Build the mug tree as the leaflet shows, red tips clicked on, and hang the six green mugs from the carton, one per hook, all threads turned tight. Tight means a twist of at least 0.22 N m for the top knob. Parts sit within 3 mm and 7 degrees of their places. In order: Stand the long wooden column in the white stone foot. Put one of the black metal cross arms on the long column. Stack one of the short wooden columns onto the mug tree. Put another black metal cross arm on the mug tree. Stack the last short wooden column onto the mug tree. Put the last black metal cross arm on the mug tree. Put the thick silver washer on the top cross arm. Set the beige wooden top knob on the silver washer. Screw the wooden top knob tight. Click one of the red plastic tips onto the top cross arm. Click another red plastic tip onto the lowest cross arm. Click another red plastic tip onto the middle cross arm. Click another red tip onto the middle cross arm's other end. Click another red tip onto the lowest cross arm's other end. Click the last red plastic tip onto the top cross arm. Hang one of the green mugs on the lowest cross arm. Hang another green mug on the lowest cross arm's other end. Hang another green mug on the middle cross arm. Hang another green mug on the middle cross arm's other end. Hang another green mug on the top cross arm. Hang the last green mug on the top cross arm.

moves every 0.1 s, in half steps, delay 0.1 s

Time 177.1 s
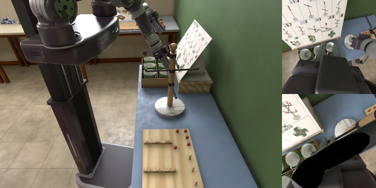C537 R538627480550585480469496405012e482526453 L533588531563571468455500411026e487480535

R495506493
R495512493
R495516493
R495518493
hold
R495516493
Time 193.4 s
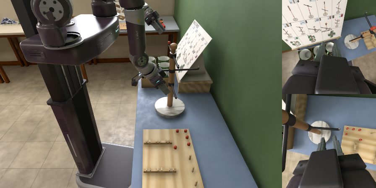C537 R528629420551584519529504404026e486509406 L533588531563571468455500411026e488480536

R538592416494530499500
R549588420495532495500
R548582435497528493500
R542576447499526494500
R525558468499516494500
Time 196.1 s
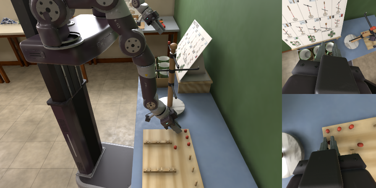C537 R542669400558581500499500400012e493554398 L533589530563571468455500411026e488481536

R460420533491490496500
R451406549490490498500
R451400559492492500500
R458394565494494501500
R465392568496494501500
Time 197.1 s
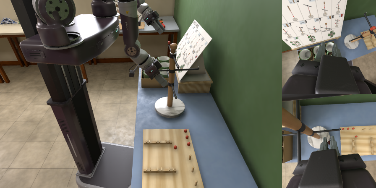C537 R526617429561579500512491401012e480503421 L533588530563571468455500411026e488481536

R491442612506488499500
R499482620505486503500
R506518626507486506500
R515550622507486506500
R521564613507486506500
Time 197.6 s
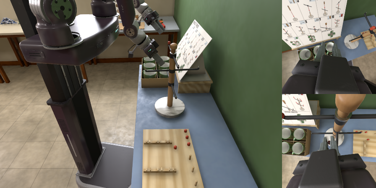C537 R525607458561579509521495402012e474496434 L533588530563571468455500411026e488481536

R531564594507488506500
R539556576507490506500
R542538546
R536520522
R521508508502498498500
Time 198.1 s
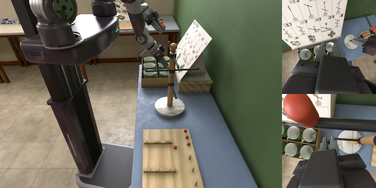C537 R534623480556581516529499404012e481514445 L533589531563571468455500411026e488480536

hold
hold
hold
hold
hold
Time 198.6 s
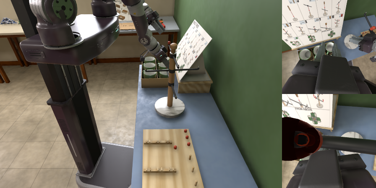C537 R537624481556581518530500405012e483516445 L533588530563571468455500411026e488480536

R499504494
R502508492
R501508494
R499506496
R496504497
R496504497
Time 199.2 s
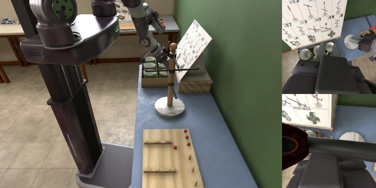C537 R538626481556581518530500405012e483518445 L533588530563571468455500411026e488480536

R498506498
hold
hold
hold
R498504498
R498508498
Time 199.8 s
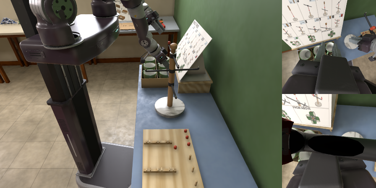C537 R538627481556581518530500405012e483519445 L533588531563571468455500411026e488480536

R498510498
R498512498
R498512498
hold
R498512498
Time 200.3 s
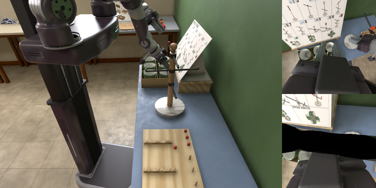C537 R537627481557580518530500405012e483520445 L533588530563571468455500411026e488481536

R498510498
R498510498
hold
R498512498
R498514498
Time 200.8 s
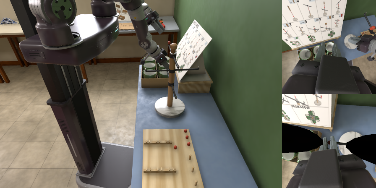C537 R538628481557580518530500404012e483521445 L533588530563571468455500411026e488481536

hold
hold
R499508496
R499502496500500502514
hold
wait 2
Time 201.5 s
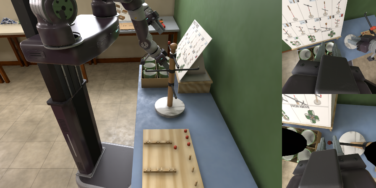C537 R538629481556581518530500404026e483521445 L533589531563571468455500411026e488481536

R495492497
R486474491
R473454482498498500500
R462436457496496497500
R454426429495496495500
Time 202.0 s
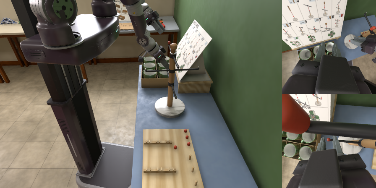C537 R534622478556581518531499405026e481515444 L533589531563571468455500411026e488480536

R454426407495496495500
R461430394493494496500
R474450382492494500500
R484474374493494503500
R495506370493496505500
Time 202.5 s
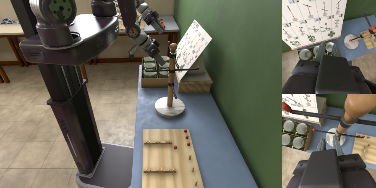C537 R524606453557580518537494407026e474494429 L533588530563571468455500411026e488480536

R504536372492496507500e525516428
R511564382492494509500e537544432 Le496502497
R514582395494494511500
R516590403496494509500
R519596408498494510500
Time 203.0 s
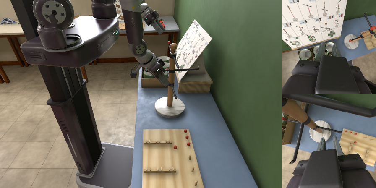C537 R527620423550585517543493410026e482500409 L533588530563571468455500411026e487481535

R534596415501494506500
R549592422504494501500
R567588434507494495500
R581580447510496492500
R577572463508498489500
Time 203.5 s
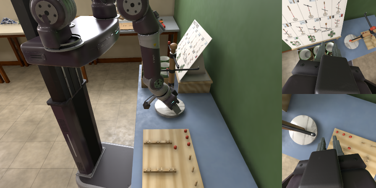C537 R537642406546586523548498412026e496525392 L533588530563571468455500411026e487481535

R567568475508500491500
R539556488
R513540495501500496500
R501522496
hold
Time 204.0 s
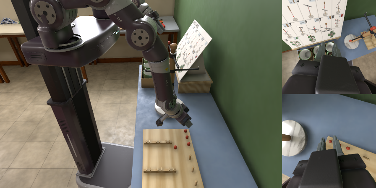C537 R551660401550582529550501413026e502545385 L533589530563571468455500411026e487481535

hold
hold
R502520500500502498500
R505540503
R502544502500500498500
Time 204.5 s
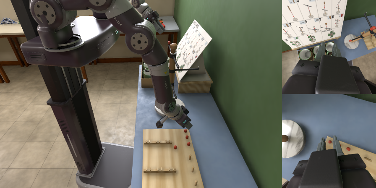C537 R552663401551581529549500413026e501548385 L533589530563571468455500411026e487481535

R500534500
R496522499
R498512500
hold
R498500498500500500474
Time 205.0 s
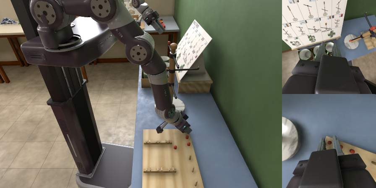C537 R552670401551581529549500413026e500557386 L533588530563571468455500411026e487481535

R498498498
hold
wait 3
R498474498
R504448499502498498500
R520426500511488498500
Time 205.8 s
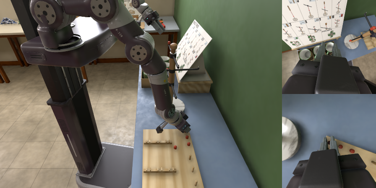C537 R552668401551581529549500413012e500556386 L533589530563571468455500411026e487481535

R538414506517478497500
R546406524515472499500
R547400547510470502500
R548398565504470503500
R542400574502472502500
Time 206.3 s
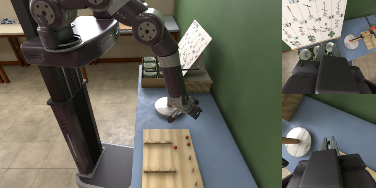C537 R560649405547577543562506422012e508538383 L533588530563571468455500411026e487481535

R535400577500474500500
R527398577498474500500
R515398577496476499500
R504398578494476499500
R491404580494478499500
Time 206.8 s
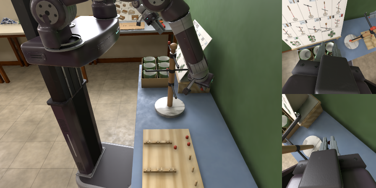C537 R571621426534578552580506440012e512517394 L533589530563571468455500411026e487481535

R486412579493480496500
R489436571495486497500
R499464561496492497500
R507488546498496500500
R511502533
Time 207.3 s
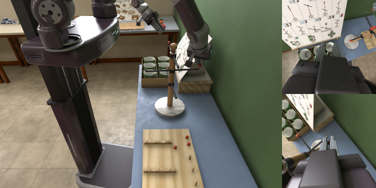C537 R569602445528581552588500452012e509502406 L533588531563571468455500411026e487481535

R508506518
hold
R498496500500500498500
hold
R496498499
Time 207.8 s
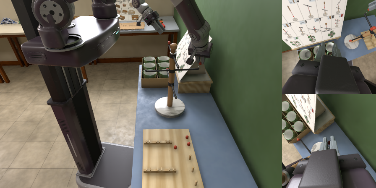C537 R572603450528581552588500452012e510504409 L533589530563571468455500411026e487481535

R492504500
R487510501
R490510500
R492506498
R496504499
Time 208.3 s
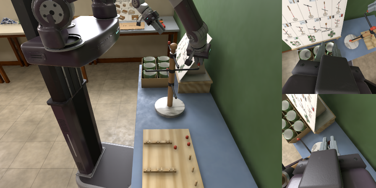C537 R570605450528581552588500453012e510505409 L533589530563571468455500411026e487481535

R498504498
R498504498
R498502498
hold
hold
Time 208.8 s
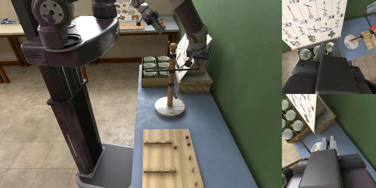C537 R570606450528581552588500453012e510506409 L533589530563571468455500411026e487481535

R494502499
R494506499
R496510499
R496512499
R496512499
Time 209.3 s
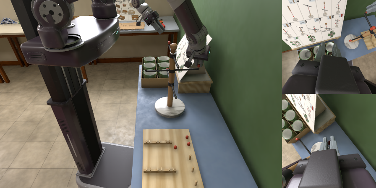C537 R570607450528580552588500453012e510507409 L533588530563571468455500411026e487481535

R496512499
R495512497
R495514497
hold
R494512499
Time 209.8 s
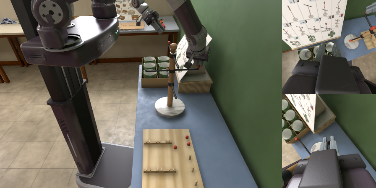C537 R570608451529580552588500453012e510508409 L533589531563571468455500411026e487481535

R495510497
R495512497
R495514497
hold
hold
R495508497
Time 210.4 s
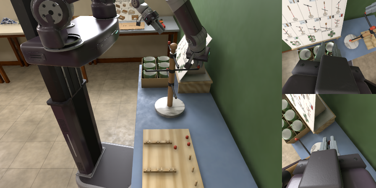C537 R570608451529580552588499453012e510508409 L533588531563571468455500411026e487481535

R495504497500500502514
hold
R496500499
hold
R495494497
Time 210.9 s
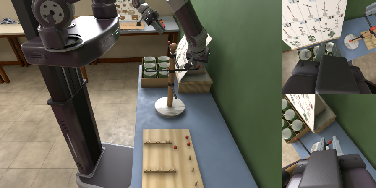C537 R570609450528580552588500453026e510508409 L533589530563571468455500411026e487481535

R490482488
R489468475
R493474458502504502500
R496494440503508507500
R500526422504520509500
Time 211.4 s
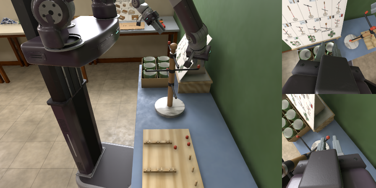C537 R569604444528580552587501451026e509503406 L533588531563571468455500411026e487481535

R503552407503532513500
R500572404503542515500
R495584407501546515500
R484588411497548514500
R471590414493550515500
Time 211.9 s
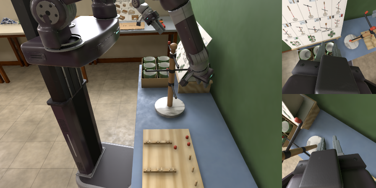C537 R569621421534583544566513426026e512512395 L533588530563571468455500411026e487481535

R460588416491550514500
R452588416488550516500
R446586417484552517500
R443586421482552519500
R447584432480548518500
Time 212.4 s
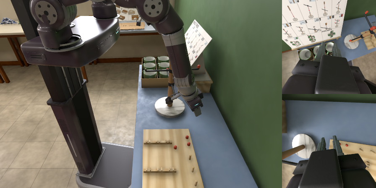C537 R558645400536591519524511403026e511526389 L533588530563571468455500411026e487481535

R456578446481542514500
R474560468486526507500
R490540488493510503500
R499520496
R500506498
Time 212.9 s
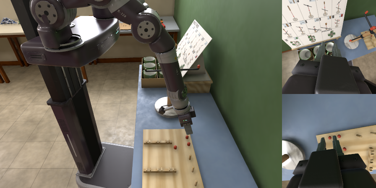C537 R551661390530595501499501400026e505541390 L533588530563571468455500411026e487481535

hold
hold
R502518500
R506538501498500498500
R506544499
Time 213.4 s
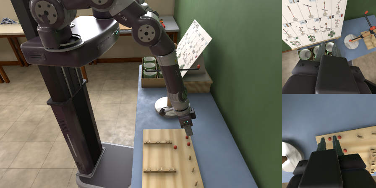C537 R551664390530595500499500400026e506544390 L533588530563571468455500411026e487481535

R502536498500500498500
R498524498
R498512500
hold
R498500500500500498474
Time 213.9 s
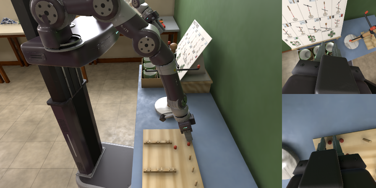C537 R552671390531595500499500400026e505553390 L533588530563571468455500411026e487481535

hold
R498500498500500500500
hold
hold
hold
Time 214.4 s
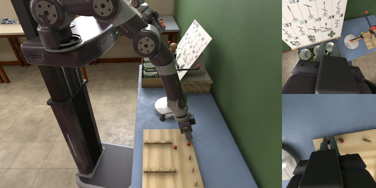C537 R552671390531595500499500400012e505553390 L533589530563571468455500411026e487481535

R498472502502500498500
R499442506505496495500
R507412526518484483500
R510392549529474471500e473420482 Le500502500
R508382569533470462500
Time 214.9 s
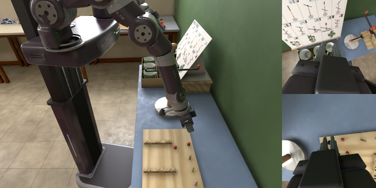C537 R554658394539592510507508401012e503544389 L533589530563571468455500411026e487481535

R503382582529468457500
R489390592524468456500
R472400596519470459500
R444416592512474470500
R419432583506478481500
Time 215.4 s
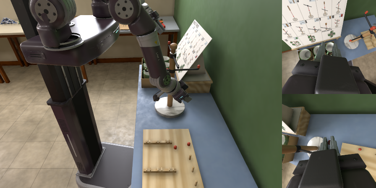C537 R550630416561569540537520409012e490527391 L533589531563571468455500411026e487481535

R401440571497478495500
R391444561488478510500
R388440558477474522500
R390436559470470526500
R395436560463468529500
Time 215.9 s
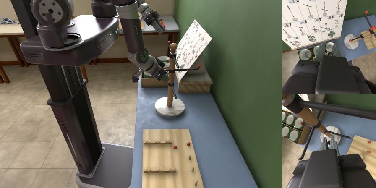C537 R524614433549576542554512416012e478506402 L533589530563571468455500411026e487481535

R399440561461466529500
R419458556464470525500
R443478549469476520500
R473500539481486512500e537474567 Le500500498
R499512526492492507500e537496547
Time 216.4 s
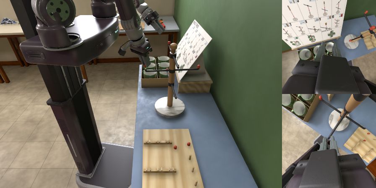C537 R504603447523594524571500430012e469485415 L533588530563571468455500411026e487481535

R506512511e522506523 Le500500498
Re505504505
hold
hold
hold
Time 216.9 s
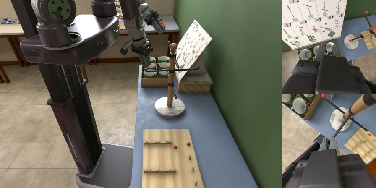C537 R505605450521595523573501431012e474485421 L533588530563571468455500411026e487481535

hold
R500498500
R500498500
hold
hold
hold
